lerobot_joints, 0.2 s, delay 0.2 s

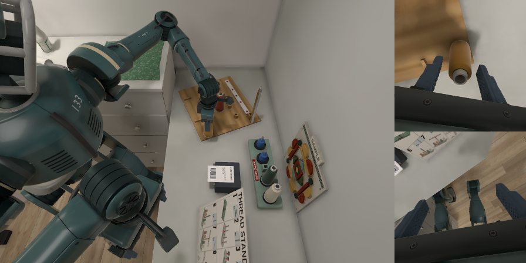R joints 112 32 -86 104 -68 100 -105, 399 -99 374, 0 0 -100, 0 -100 0, 110. L joints 78 85 -102 117 78 -70 50, 336 392 92, 0 -1 -100, 28 -96 1, 56. Torso joints 274. Base. Camera 553 -143 858, -26 51 -82, 91 41 -4
{"right_j1.pos": 111.9, "right_j2.pos": 32.2, "right_j3.pos": -86.3, "right_j4.pos": 104.3, "right_j5.pos": -68.0, "right_j6.pos": 99.9, "right_j7.pos": -105.4, "right_grip.pos": 100, "left_j1.pos": 78.5, "left_j2.pos": 85.2, "left_j3.pos": -101.8, "left_j4.pos": 117.5, "left_j5.pos": 78.2, "left_j6.pos": -69.8, "left_j7.pos": 50.4, "left_grip.pos": 51, "t1.pos": 273.8, "forward.pos": 0.0, "left.pos": 0.0, "turn_left.pos": 0.0}

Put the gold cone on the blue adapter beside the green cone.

{"right_j1.pos": 111.8, "right_j2.pos": 32.2, "right_j3.pos": -86.3, "right_j4.pos": 104.3, "right_j5.pos": -68.0, "right_j6.pos": 99.9, "right_j7.pos": -105.4, "right_grip.pos": 100, "left_j1.pos": 77.4, "left_j2.pos": 84.6, "left_j3.pos": -102.3, "left_j4.pos": 116.8, "left_j5.pos": 77.3, "left_j6.pos": -68.3, "left_j7.pos": 50.7, "left_grip.pos": 51, "t1.pos": 273.8, "forward.pos": -0.1, "left.pos": -0.2, "turn_left.pos": 0.0}
